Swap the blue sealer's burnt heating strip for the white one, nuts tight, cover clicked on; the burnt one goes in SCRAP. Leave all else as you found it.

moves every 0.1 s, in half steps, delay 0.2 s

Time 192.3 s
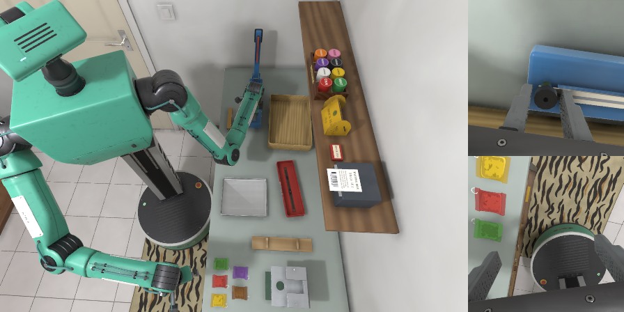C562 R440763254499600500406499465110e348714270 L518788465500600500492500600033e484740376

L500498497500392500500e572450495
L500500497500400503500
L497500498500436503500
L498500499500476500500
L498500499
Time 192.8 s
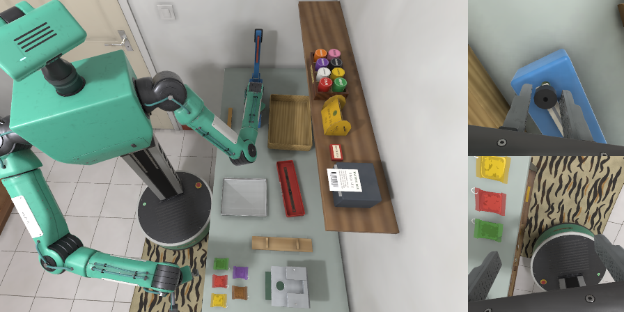C562 R440763254499600500406499465110e348714270 L518788464500600500419500558033e501728371

hold
L498500496500502500467
hold
hold
hold
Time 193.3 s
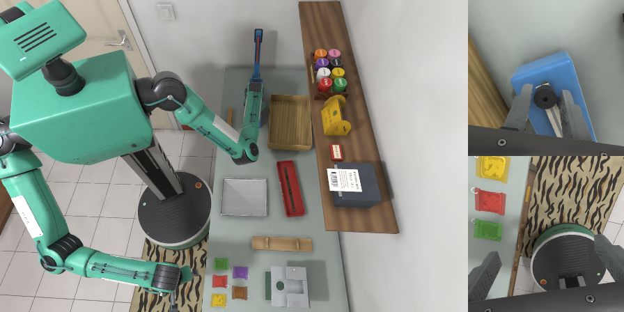C562 R440763254499600500406499465110e348714270 L518788464500600499418500558024e501728371

L498500499502506501500
L498500499503542500500
L498500499501582498500e451542525
L498500499501602498500
L498500499501608498500
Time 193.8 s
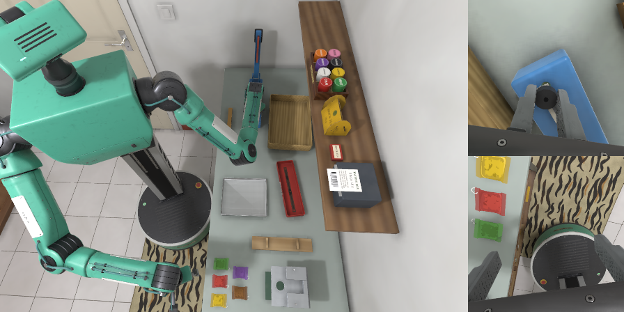C562 R440763254499600500406499465110e348714270 L518788464500600500438500579023e496732372

L498500499501608498500
L498500499501606498500e429542547
L498500499501608498500
L500500497501608498500
L500500497501608498500
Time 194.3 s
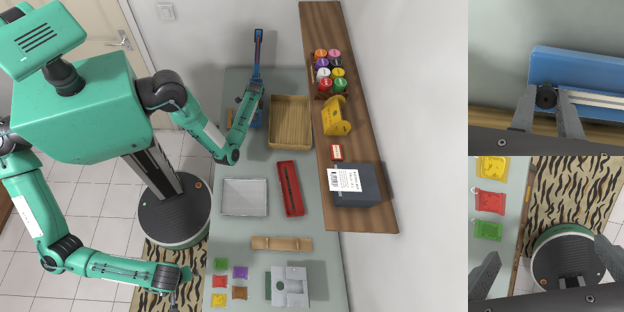C562 R440763254499600500406499465110e348714270 L518788465500600499530501596023e477744380

L500500497501608498500
L500500497501608498500
L500500497501606498500
L500500497501606498500
L500500497501606498500
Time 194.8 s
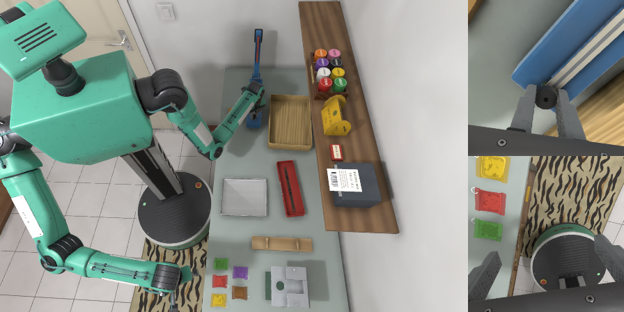C562 R440763254499600500406499465110e348714270 L518788465499600500596501529023e458749393

L500500497500606497500
L500502497500606497500
L498502496500604497500
L498502496500606497500
L498502496500606497500
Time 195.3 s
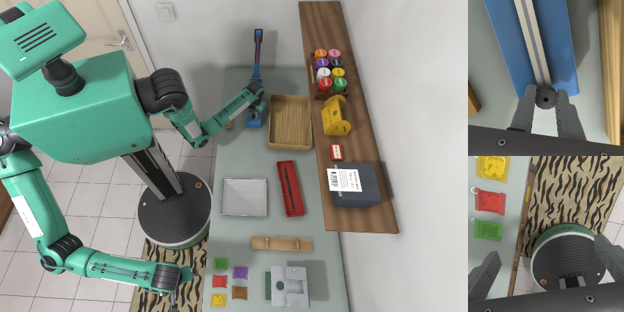C562 R440763254499600500406499465110e348714270 L518788465499600500578501437023e442749410

L498502496500606497500
L499502494500606497500
L499502494501606498500
L498502496500604500500
L498502496500598500500e489464564
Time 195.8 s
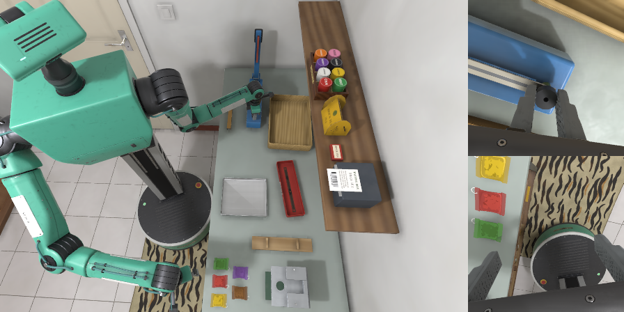C562 R440763254499600500406499465110e348714270 L518788465500600500492500400023e430741429

L498502496500564500500
hold
hold
hold
L499502494500534500500
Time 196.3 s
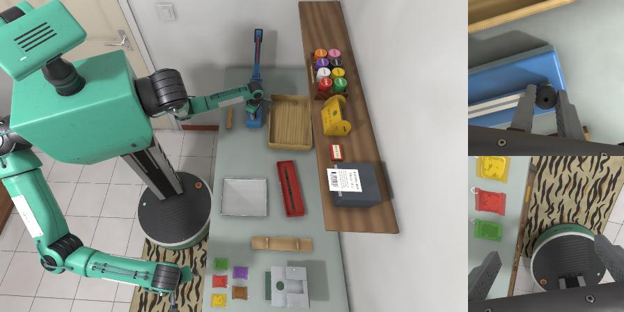C562 R440763254499600500406499465110e348714270 L518788465500600500448500415023e427737438

L499502494500566500500
L496502495500580500500
L496502495500580500500e503468545
L496502495500580500500
L498502493500576500500
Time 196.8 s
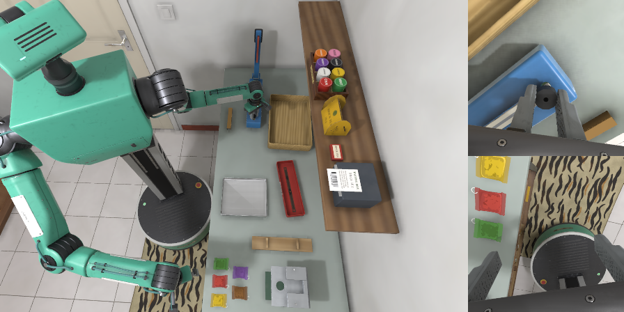C562 R440763254499600500406499465110e348714270 L518788465500600500413500451023e425730447

L498502493500552500500
L496502495
hold
hold
L498502496500502500520
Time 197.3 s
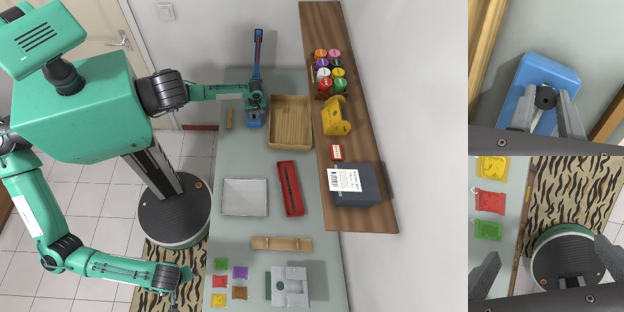C562 R440763254499600500406499465110e348714270 L518788465500600500401500484025e425725452

hold
hold
hold
L500488497
L497468498
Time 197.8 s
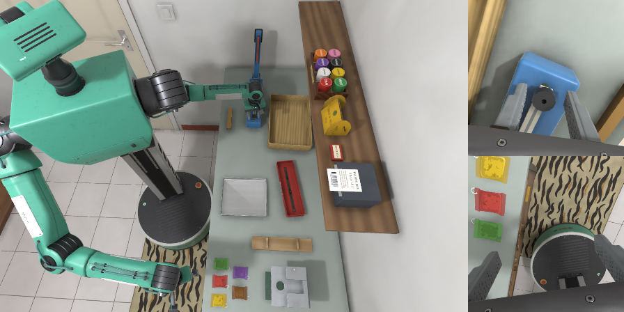C562 R440763254499600500406499465110e348714270 L518788465500600500401500485045e424725452

L487462500500484500500
L472474501500454500500e489516479
L457490500500426500500e478532456
L446498499500406500500e472538444
L439500501499398502500e472538438
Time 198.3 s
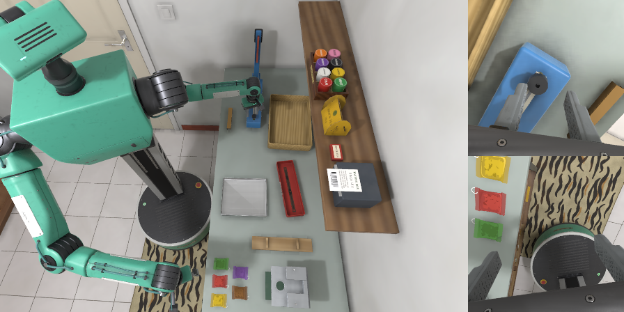C562 R440763254499600500406499465110e348714270 L513781465500600500410500456045e419728448

L438502503499394502500e475538433
L438502503500394503500e482536431
L438504503500394503500e486534429
L442504504502394501500e506544409
L448508503502394501500e531552393
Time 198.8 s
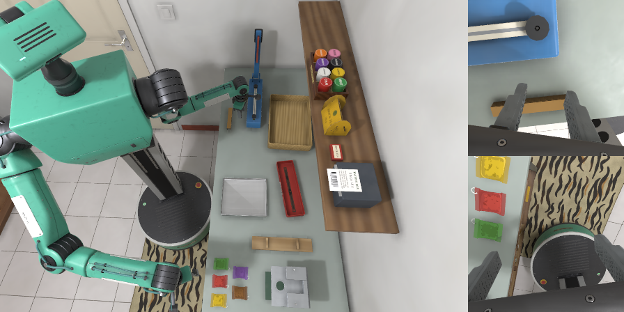C562 R440763254499600500406499465110e349714270 L496781466500600499484499401045e410737429

L453516499499394502500e542546399
L460522500499394502500e542532422
L466528502500394503500e545524434
L472536501502396501500e553522437
L479542501502400501500
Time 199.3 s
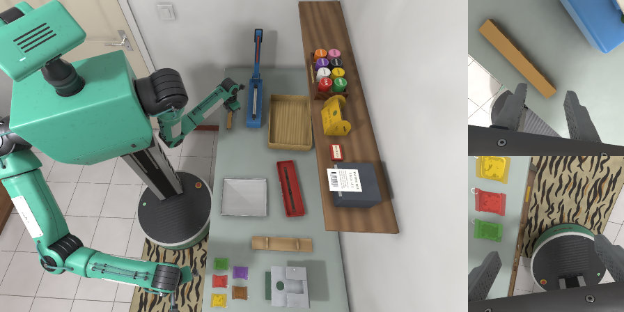C562 R440763254499600500406499465110e349714270 L485785467500600499573499431045e417748403

L486546499502406501500
L494536498502430501500
L497518498500466500500
L498504499
hold
